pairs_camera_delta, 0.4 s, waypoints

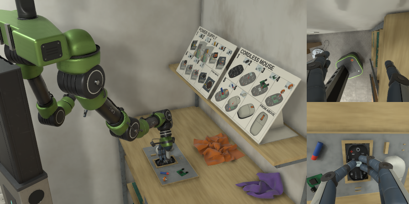R 57 302 1792, -8 85 53, -40 -51 76, 6, tips 0 -12 145, 12 10 147, -12 11 146. L -337 71 2032, -8 89 44, 98 0 18, 126, tips 0 75 145, 12 -74 147, -12 -74 147. Camera 1972, -3 -89 -46

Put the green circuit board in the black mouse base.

R: position x=-1 y=-8 z=-5 rotation rx=+0.1 ry=+0.1 rz=-0.2 grip=+2 thumb thumb_x=+0 thumb_y=-1 thumb_z=+0 index index_x=+0 index_y=+1 index_z=+0 middle middle_x=+0 middle_y=+0 middle_z=+0 | L: position x=+0 y=+0 z=+0
